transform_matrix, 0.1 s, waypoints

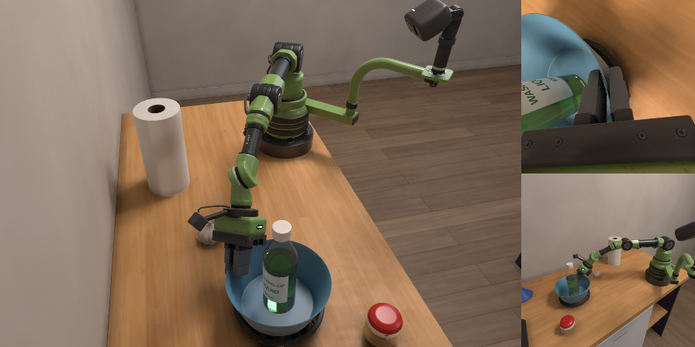R 530 188 75, 57 28 -77, 0 -94 -34, 8. Camera 932 488 707, -67 -41 -62, -53 85 0
matrix: 0.820 0.002 0.572 0.530 -0.194 -0.940 0.282 0.188 0.538 -0.342 -0.770 0.075; gripper: 0.008

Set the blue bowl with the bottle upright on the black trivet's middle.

matrix: 0.821 0.005 0.571 0.530 -0.194 -0.938 0.287 0.188 0.537 -0.346 -0.770 0.074; gripper: 0.000
